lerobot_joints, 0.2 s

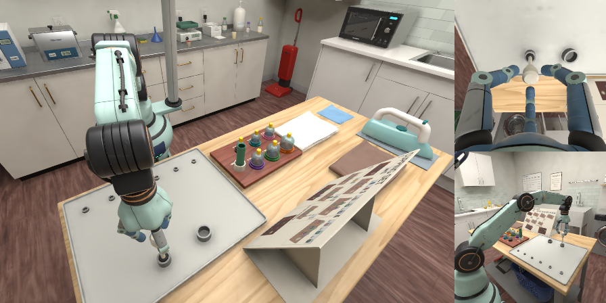R joints 16 40 51 3 80 -77, 596 -167 136, -1 1 -100, 50 87 0, 43, tips 0 -30 147, 25 15 147, -25 15 147. Torso joints 204. Base. Camera 872 -198 588, -60 47 -65, 60 80 4
{"j1.pos": 16.0, "j2.pos": 39.7, "j3.pos": 50.6, "j4.pos": 3.2, "j5.pos": 80.2, "j6.pos": -76.6, "grip.pos": 30, "thumb_x.pos": 0.0, "thumb_y.pos": -29.5, "thumb_z.pos": 146.6, "index_x.pos": 25.5, "index_y.pos": 14.5, "index_z.pos": 146.7, "middle_x.pos": -25.4, "middle_y.pos": 14.8, "middle_z.pos": 146.6, "t1.pos": 204.3, "forward.pos": 0.0, "left.pos": 0.0, "turn_left.pos": 0.0}

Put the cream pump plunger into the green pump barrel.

{"j1.pos": 16.0, "j2.pos": 39.8, "j3.pos": 51.5, "j4.pos": 3.2, "j5.pos": 79.2, "j6.pos": -76.6, "grip.pos": 30, "thumb_x.pos": 0.0, "thumb_y.pos": -29.7, "thumb_z.pos": 146.7, "index_x.pos": 25.7, "index_y.pos": 14.6, "index_z.pos": 146.8, "middle_x.pos": -25.3, "middle_y.pos": 14.5, "middle_z.pos": 146.7, "t1.pos": 204.3, "forward.pos": 0.0, "left.pos": 0.0, "turn_left.pos": 0.0}
